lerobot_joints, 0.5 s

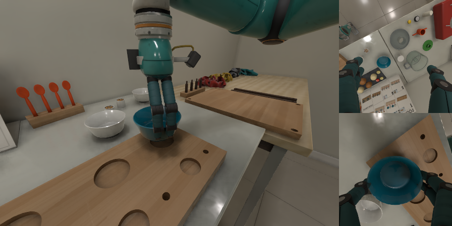R joints 60 66 -46 127 -95 99 101, 351 -220 87, 1 0 -100, -86 51 -1, 91, tips 0 -56 145, 12 52 147, -12 51 147. L joints 109 124 -69 117 -73 107 78, 267 497 349, 21 16 -97, 48 85 24, 126, tips 0 75 145, 12 -74 147, -12 -74 147. Torso joints 487. Base. Head -47 26. Camera 171 -67 214, 61 -65 -45, -73 -69 0
{"right_j1.pos": 59.9, "right_j2.pos": 66.0, "right_j3.pos": -46.5, "right_j4.pos": 127.1, "right_j5.pos": -95.4, "right_j6.pos": 98.8, "right_j7.pos": 100.9, "right_grip.pos": 72, "right_thumb_x.pos": 0.0, "right_thumb_y.pos": -56.4, "right_thumb_z.pos": 145.0, "right_index_x.pos": 11.5, "right_index_y.pos": 52.0, "right_index_z.pos": 146.5, "right_middle_x.pos": -11.5, "right_middle_y.pos": 51.3, "right_middle_z.pos": 146.6, "left_j1.pos": 108.6, "left_j2.pos": 124.1, "left_j3.pos": -68.6, "left_j4.pos": 116.7, "left_j5.pos": -72.6, "left_j6.pos": 107.0, "left_j7.pos": 78.2, "left_grip.pos": 100, "left_thumb_x.pos": 0.0, "left_thumb_y.pos": 75.1, "left_thumb_z.pos": 145.4, "left_index_x.pos": 11.5, "left_index_y.pos": -74.1, "left_index_z.pos": 146.5, "left_middle_x.pos": -11.5, "left_middle_y.pos": -74.1, "left_middle_z.pos": 146.5, "t1.pos": 486.9, "forward.pos": 0.0, "left.pos": 0.0, "turn_left.pos": 0.0, "pan.pos": -46.6, "tilt.pos": 26.5}

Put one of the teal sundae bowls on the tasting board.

{"right_j1.pos": 58.5, "right_j2.pos": 67.3, "right_j3.pos": -45.8, "right_j4.pos": 128.3, "right_j5.pos": -94.8, "right_j6.pos": 97.9, "right_j7.pos": 100.7, "right_grip.pos": 61, "right_thumb_x.pos": 0.0, "right_thumb_y.pos": -46.3, "right_thumb_z.pos": 145.7, "right_index_x.pos": 11.5, "right_index_y.pos": 43.2, "right_index_z.pos": 147.3, "right_middle_x.pos": -11.5, "right_middle_y.pos": 42.3, "right_middle_z.pos": 147.0, "left_j1.pos": 108.6, "left_j2.pos": 124.1, "left_j3.pos": -68.6, "left_j4.pos": 116.7, "left_j5.pos": -72.6, "left_j6.pos": 107.0, "left_j7.pos": 78.2, "left_grip.pos": 100, "left_thumb_x.pos": 0.0, "left_thumb_y.pos": 75.1, "left_thumb_z.pos": 145.4, "left_index_x.pos": 11.5, "left_index_y.pos": -74.1, "left_index_z.pos": 146.5, "left_middle_x.pos": -11.5, "left_middle_y.pos": -74.1, "left_middle_z.pos": 146.5, "t1.pos": 486.9, "forward.pos": 0.0, "left.pos": 0.0, "turn_left.pos": 0.0, "pan.pos": -46.6, "tilt.pos": 26.5}
